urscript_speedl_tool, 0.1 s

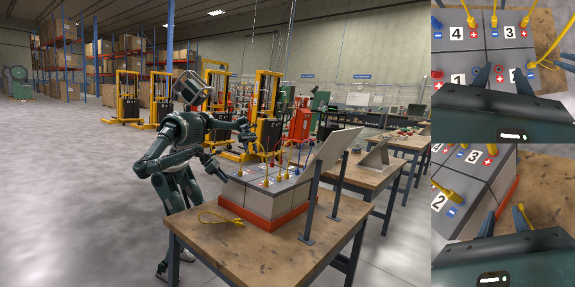R 85 445 1168, 75 66 -10, -14 1 -99, 36. L 241 338 1369, 30 77 -56, -89 2 -45, 50. Base. Camera 665, 2 22 98, 100 -7 0

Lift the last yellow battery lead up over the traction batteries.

speedl(in_tool([-0.167, 0.147, -0.019, 0.00, 0.00, 0.00]), a=5) # right
rq_move(171) # right
speedl(in_tool([0.000, 0.000, 0.000, 0.00, 0.00, 0.00]), a=5) # left
rq_move(139) # left
set_base([0.000, 0.000, 0.00])
